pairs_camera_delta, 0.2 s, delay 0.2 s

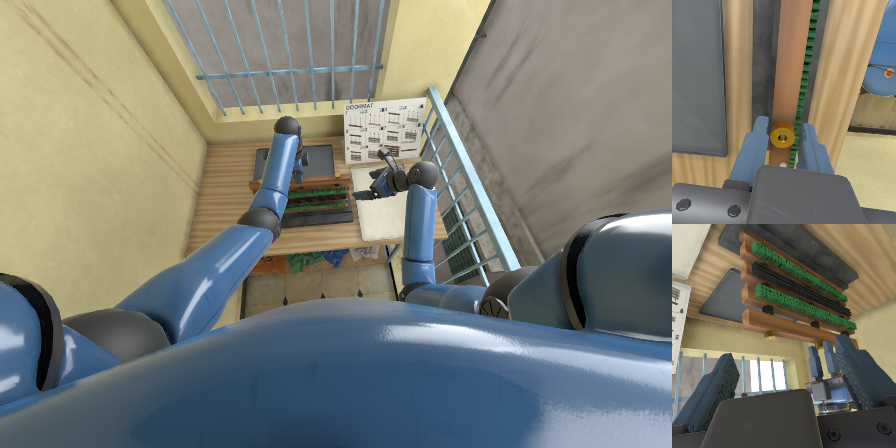R 100 -131 761, -55 -4 83, -58 73 -35, 94. L -143 -182 868, 0 44 90, 1 90 -44, 31. Base. Camera 988, 0 -44 -90

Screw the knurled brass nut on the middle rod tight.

R: position x=+0 y=+0 z=+0 | L: position x=+0 y=+0 z=+0 rotation rx=+0.0 ry=-22.6 rz=-45.8 | base forward=+0 left=+0 turn_left=+0.0
